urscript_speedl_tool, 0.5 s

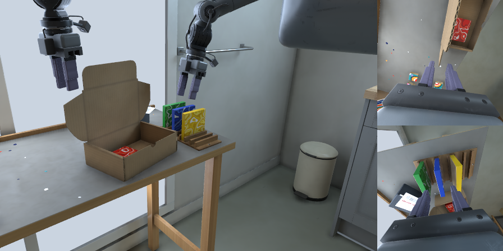R 0 257 990, -20 96 -17, 67 0 -74, 52. L -300 166 703, 3 100 5, 83 0 -55, 30. Base. Camera 410, 1 36 93, 100 -3 0

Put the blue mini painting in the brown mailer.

speedl(in_tool([0.000, 0.001, 0.099, 0.01, 0.00, -0.01]), a=5) # right
rq_move(136) # right
speedl(in_tool([0.000, 0.000, 0.000, 0.00, 0.00, 0.00]), a=5) # left
rq_move(175) # left
set_base([0.000, 0.000, 0.000])
